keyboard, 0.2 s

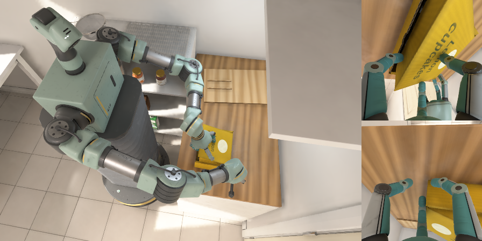R 222 1041 286, 17 96 21, -78 -1 63, 45, tips 0 -30 147, 26 15 146, -26 17 147. L 107 983 391, 35 94 -6, 61 -17 77, 85, tips 0 50 146, 44 -25 147, -45 -25 146. Base. Camera 1099, -2 87 49, 100 2 0

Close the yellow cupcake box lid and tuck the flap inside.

R> x1 middle 0 0 -1 L> a3 w1 j2 x1 middle 0 -2 0
